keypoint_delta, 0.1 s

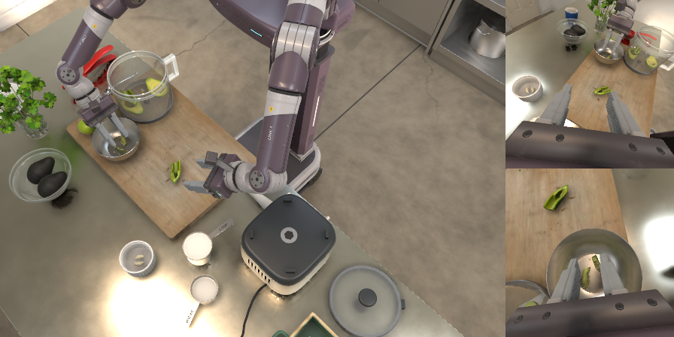R -401 1099 719, 42 81 -41, -70 0 -72, 33. L -142 959 519, -76 56 34, 41 0 91, 57. Base. Camera 1189, 0 87 49, 100 1 0

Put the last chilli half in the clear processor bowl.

R500501500500499499500499499 L500500500500500500500500500 B500500500
